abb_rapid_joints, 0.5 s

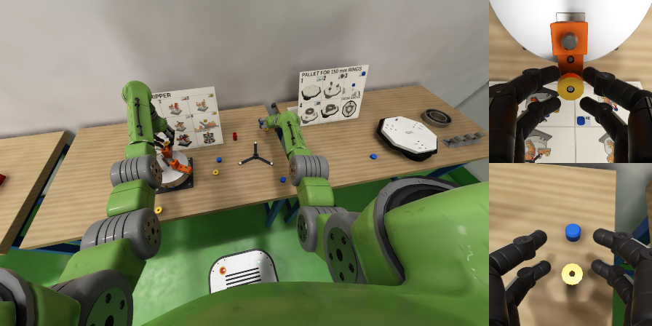R joints 14 24 47 12 42 -45 62, 797 -290 71, 76 14 -63, 17 -98 0, 45, tips 18 -31 146, 18 31 146, -18 31 146, -18 -30 146. L joints 5 49 21 36 49 -133 -47, 684 245 138, 1 0 -100, 3 100 0, 20, tips 18 18 147, 18 -18 147, -18 -18 146, -18 19 147. Torso joints 742. Base. Camera 105 -15 727, 54 -11 -83, -21 -98 0
T_ROB_R: MoveAbsJ [13.6,23.9,47.5,11.9,41.5,-45.1,62.2], vmax, fine, tool0;
T_ROB_R: g_MoveTo 45.4;
T_ROB_R: Set_thumb [18.3,-30.8,146.5];
T_ROB_R: Set_index [18.4,30.6,146.4];
T_ROB_R: Set_middle [-18.4,30.6,146.2];
T_ROB_R: Set_ring [-18.4,-30.4,146.2];
T_ROB_L: MoveAbsJ [4.6,48.7,20.8,36.5,49.4,-133.4,-47.0], vmax, fine, tool0;
T_ROB_L: g_MoveTo 20.2;
T_ROB_L: Set_thumb [18.2,18.5,146.6];
T_ROB_L: Set_index [18.4,-17.7,146.5];
T_ROB_L: Set_middle [-18.4,-18.0,146.2];
T_ROB_L: Set_ring [-18.4,18.6,147.0];
Set_torso [742.4];
Set_base [0.0,0.0,0.0];

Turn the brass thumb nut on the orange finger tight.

T_ROB_R: Set_thumb [18.3,-30.9,146.5];
T_ROB_R: Set_index [18.4,30.8,146.4];
T_ROB_R: Set_middle [-18.4,30.8,146.2];
T_ROB_R: Set_ring [-18.4,-30.5,146.1];
T_ROB_L: MoveAbsJ [4.7,47.5,26.0,29.8,46.6,-129.1,-11.3], vmax, fine, tool0;
T_ROB_L: g_MoveTo 10.3;
T_ROB_L: Set_thumb [18.1,13.1,146.6];
T_ROB_L: Set_index [18.4,-12.5,146.5];
T_ROB_L: Set_middle [-18.4,-14.0,146.2];
T_ROB_L: Set_ring [-18.4,12.3,146.5];
Set_base [-0.1,-0.1,0.0];
